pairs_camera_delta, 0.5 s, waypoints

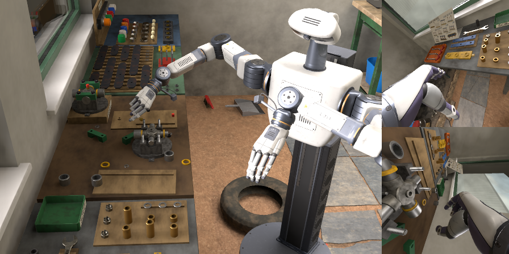R -252 -47 1828, -74 63 23, 7 41 -91, 32, tips 15 15 125, 15 79 126, 6 44 74, -10 40 66, -22 39 59. L 215 122 1297, -1 85 53, 66 -39 64, 96, tips 15 12 123, 21 -106 124, 4 -106 125, -13 -107 122, -28 -104 102. Base. Camera 1085, 1 -85 -52

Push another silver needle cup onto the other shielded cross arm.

R: position x=-2 y=+1 z=+1 rotation rx=+0.0 ry=+0.3 rz=-0.5 grip=-1 thumb thumb_x=+0 thumb_y=+0 thumb_z=+0 middle middle_x=-1 middle_y=-1 middle_z=-1 ring ring_x=+0 ring_y=+0 ring_z=-1 little little_x=+0 little_y=+0 little_z=+0 | L: position x=-2 y=+0 z=+1 rotation rx=+0.0 ry=+0.1 rz=-0.2 | base forward=+18 left=-18 turn_left=-0.1
